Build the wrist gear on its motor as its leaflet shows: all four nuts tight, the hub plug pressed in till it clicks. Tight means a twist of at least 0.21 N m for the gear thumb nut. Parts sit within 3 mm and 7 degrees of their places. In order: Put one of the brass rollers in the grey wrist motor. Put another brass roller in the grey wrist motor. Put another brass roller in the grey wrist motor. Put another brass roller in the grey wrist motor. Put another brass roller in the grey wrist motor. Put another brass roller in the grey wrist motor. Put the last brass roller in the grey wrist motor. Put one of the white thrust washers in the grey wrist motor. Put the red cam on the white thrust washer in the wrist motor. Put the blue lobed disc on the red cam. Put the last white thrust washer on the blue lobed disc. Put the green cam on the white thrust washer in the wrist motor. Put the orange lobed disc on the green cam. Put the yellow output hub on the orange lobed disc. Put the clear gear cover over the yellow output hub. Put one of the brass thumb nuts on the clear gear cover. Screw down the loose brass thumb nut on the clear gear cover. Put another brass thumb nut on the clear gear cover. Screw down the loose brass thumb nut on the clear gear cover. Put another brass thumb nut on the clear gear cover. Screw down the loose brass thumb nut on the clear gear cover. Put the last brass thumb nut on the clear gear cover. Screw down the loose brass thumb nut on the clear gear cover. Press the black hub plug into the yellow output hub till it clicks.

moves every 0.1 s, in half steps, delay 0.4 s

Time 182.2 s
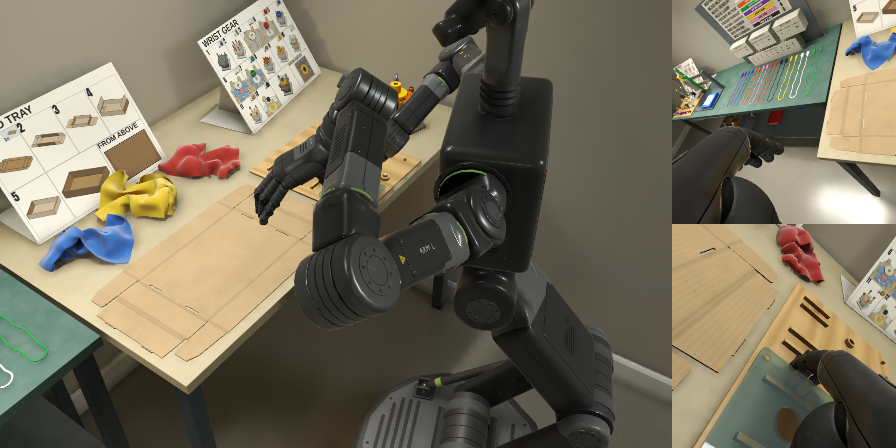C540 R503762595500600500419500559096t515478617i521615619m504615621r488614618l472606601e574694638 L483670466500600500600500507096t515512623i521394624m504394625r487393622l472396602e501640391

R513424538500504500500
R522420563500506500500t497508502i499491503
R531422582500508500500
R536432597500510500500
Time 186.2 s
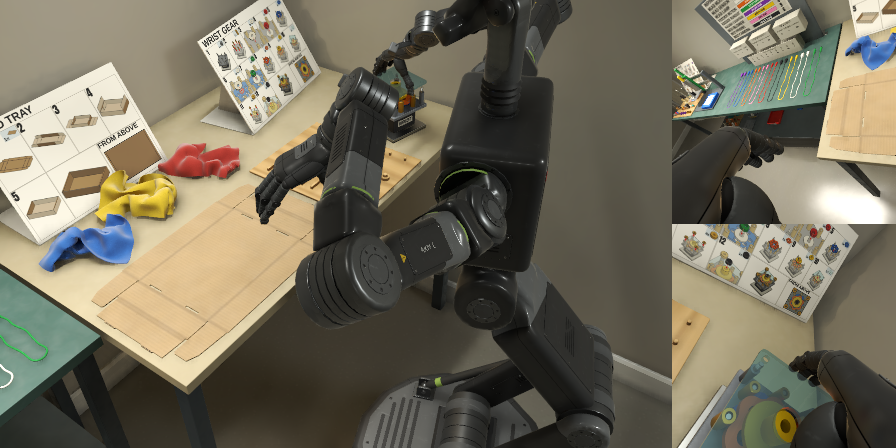C540 R534731679500600504436497577096t516477617i521615619m504614621r487613618l472606601e616654629 L483669466500600500600500507096t515512623i521394624m504394625r487393622l472396602e501639391

R498508498
R498510498
R498510498
R498510498t497506502
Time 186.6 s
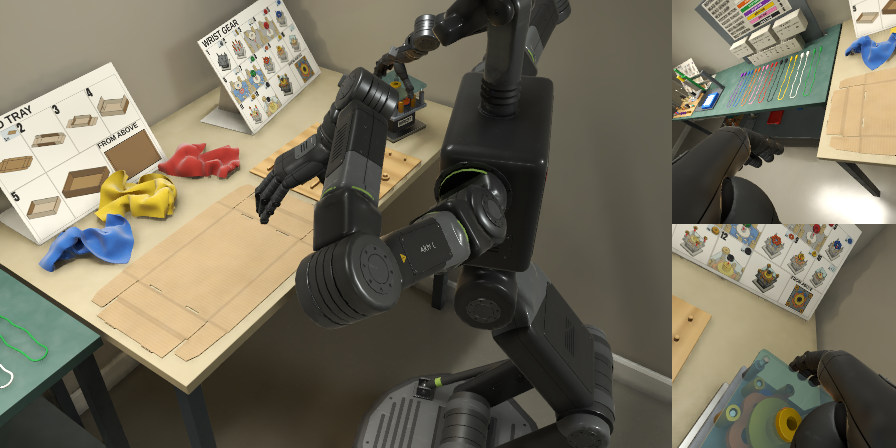C540 R534733679500600504436497577096t516477617i521615619m504614621r487613618l472606601e616654630 L483669466500600500600500507096t515512623i521394624m504394625r487393622l472396602e501639391

R498496498
hold
hold
hold
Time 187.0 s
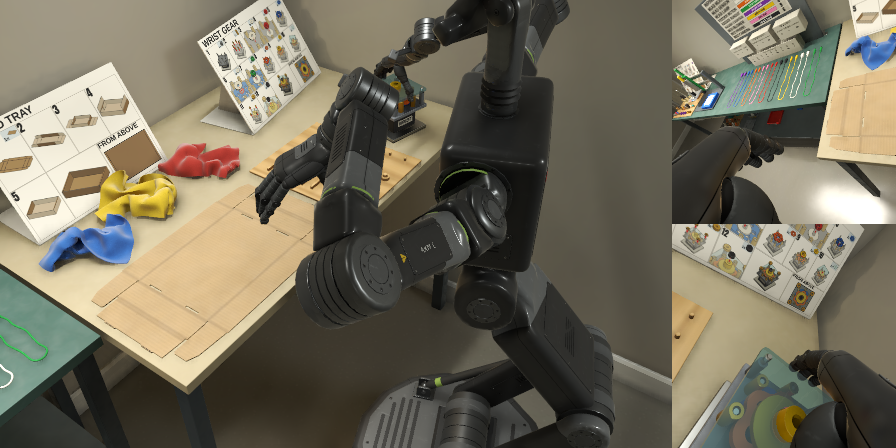C540 R534735679500600504436497577096t516477617i521615619m504614621r488613618l472606601e615655630 L483669466500600500600500507096t515512623i521394624m504394625r487393622l472396602e501639391

hold
hold
R498498500500502500500
R498500500495502497500
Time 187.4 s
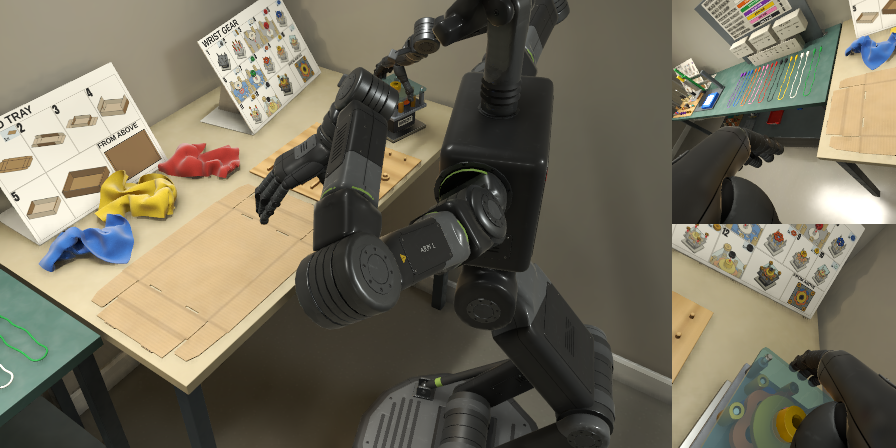C540 R534735679500600503436498577096t515477617i521615619m504614621r488613618l472606601e615655630 L483669466500600500600500507096t515512623i521394624m504394625r487393622l472396602e501639391

R498502500
R498502498
R498504498
R498504498
R498504498
